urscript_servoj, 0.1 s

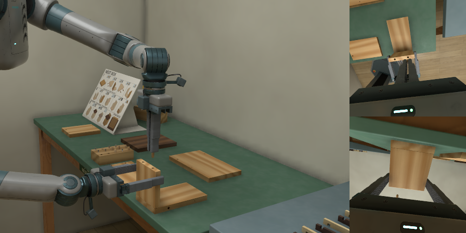R joints -15 19 -13 97 139 -19 54, 541 -170 110, 87 50 -1, -50 87 0, 119. L joints 68 -10 -83 71 66 -93 108, 552 -197 203, 0 0 -100, 48 -88 -1, 6. Torso joints 879. Base. Camera 525 -1381 599, 7 97 -25, 100 -7 3
servoj([-0.2537, 0.3245, -0.2201, 1.6971, 2.4271, -0.3249, 0.9390]) # right
rq_move(18) # right
servoj([1.1818, -0.1829, -1.4426, 1.2322, 1.1452, -1.6244, 1.8811]) # left
rq_move(243) # left
set_torso([0.879])
set_base([0.000, 0.000, 0.0000])

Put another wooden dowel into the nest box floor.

servoj([-0.2540, 0.3251, -0.2208, 1.6988, 2.4258, -0.3215, 0.9387]) # right
rq_move(38) # right
servoj([1.1780, -0.1839, -1.4450, 1.2279, 1.1381, -1.6161, 1.8782]) # left
rq_move(255) # left
